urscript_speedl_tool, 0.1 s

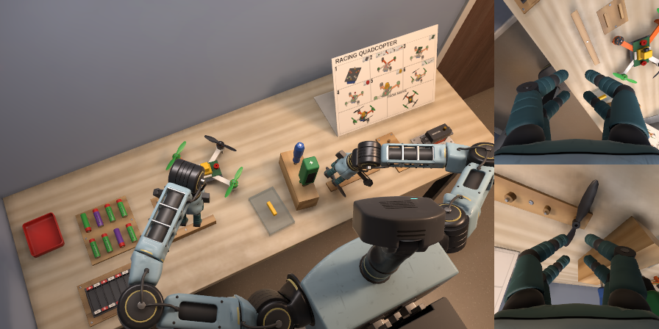R 333 1404 740, -25 94 22, -66 0 -75, 23, tips 19 -19 131, 19 19 131, -19 19 132, -19 -19 131. L -110 1207 507, 0 100 0, 8 0 100, 22, tips 19 19 131, 19 -19 131, -19 -18 131, -19 19 131. Base. Camera 1477, 3 88 48, 100 -3 0

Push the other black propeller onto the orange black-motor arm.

speedl(in_tool([0.031, 0.001, 0.080, 0.00, 0.00, 0.00]), a=5) # right
rq_move(203) # right
set_thumb([0.000, 0.000, 0.000]) # right
set_index([0.000, 0.000, 0.000]) # right
set_middle([0.000, 0.000, 0.000]) # right
set_ring([0.000, 0.000, 0.000]) # right
speedl(in_tool([0.000, 0.000, 0.000, 0.00, 0.00, 0.00]), a=5) # left
rq_move(204) # left
set_thumb([0.000, 0.000, 0.000]) # left
set_index([0.000, 0.000, 0.000]) # left
set_middle([0.000, 0.000, 0.000]) # left
set_ring([0.000, 0.000, 0.000]) # left
set_base([0.000, 0.000, 0.00])
